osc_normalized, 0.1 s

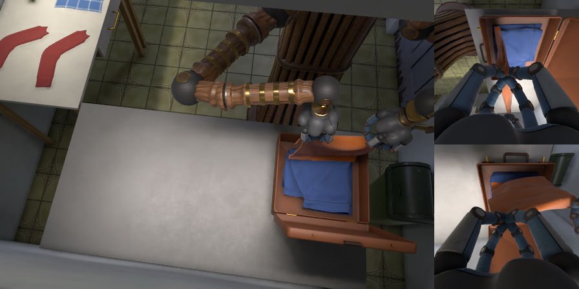R 486 -64 378, 5 16 -99, 71 69 15, 3, tips 0 -14 174, 9 -3 171, 1 8 172, -12 4 173. L 476 142 356, 5 -16 -99, 71 70 -8, 10, tips 0 16 175, 13 -1 173, -3 -13 174, -7 0 171. Base. Camera 952 -327 1477, -33 -6 -94, -13 99 -2

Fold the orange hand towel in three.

[0.062, 0.002, -0.029, -0.001, 0.004, 0.001, 1.00, 0.000, 0.000, 0.000, 0.000, 0.000, 0.000, 0.000, 0.000, 0.000, 0.000, 0.000, 0.000, 0.067, 0.001, -0.025, 0.005, 0.012, -0.002, 1.00, 0.000, 0.000, 0.000, 0.000, 0.000, 0.000, 0.000, 0.000, 0.000, 0.000, 0.000, 0.000, 0.000, 0.000, 0.000]
